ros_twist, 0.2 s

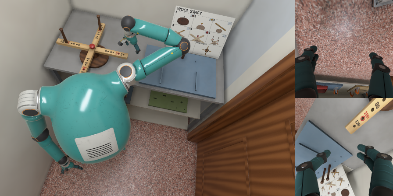R 317 -337 994, 16 -20 -97, 93 35 8, 67, tips 0 -43 145, 12 41 146, -12 42 146. L -166 299 233, -27 -2 -96, -18 -98 7, 126, tips 0 75 145, 12 -74 147, -12 -74 147. Base. Camera -404 -72 1873, 37 -24 -90, -33 -94 11

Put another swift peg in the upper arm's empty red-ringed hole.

right_twist: {linear: {x: -0.019, y: -0.186, z: 0.001}, angular: {x: -0.06, y: 0.01, z: -0.71}}
right_gripper: {position: 0.068}
right_thumb: {thumb_x: 0.000, thumb_y: 0.000, thumb_z: 0.000}
right_index: {index_x: 0.000, index_y: 0.000, index_z: 0.000}
right_middle: {middle_x: 0.000, middle_y: 0.000, middle_z: 0.000}
left_twist: {linear: {x: 0.000, y: 0.000, z: 0.000}, angular: {x: 0.00, y: 0.00, z: 0.00}}
left_gripper: {position: 0.126}
left_thumb: {thumb_x: 0.000, thumb_y: 0.000, thumb_z: 0.000}
left_index: {index_x: 0.000, index_y: 0.000, index_z: 0.000}
left_middle: {middle_x: 0.000, middle_y: 0.000, middle_z: 0.000}
cmd_vel: {linear: {x: 0.000, y: 0.000}, angular: {z: 0.00}}
